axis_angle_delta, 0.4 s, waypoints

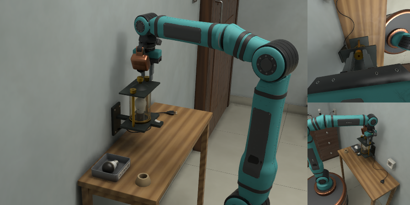R 476 -310 1033, 0 0 -100, -97 25 0, 24. Camera 335 1326 1662, 6 -91 -41, -100 -7 1

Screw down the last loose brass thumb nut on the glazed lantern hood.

position: 0.1 0.0 0.0; rotation: 0.00 0.00 -1.00 57.7; gripper: 0.0
